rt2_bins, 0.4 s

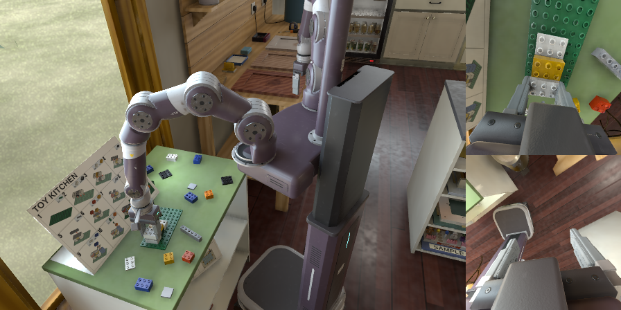R 263 -397 305, 0 0 -100, 0 -100 0, 94. L 327 447 49, 0 0 -100, -87 -50 0, 46. Base. Camera -430 780 945, 56 -57 -60, -74 -67 -5

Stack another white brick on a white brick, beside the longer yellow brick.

0 128 127 128 128 128 128 0 127 127 117 128 128 128 157 128 128 128
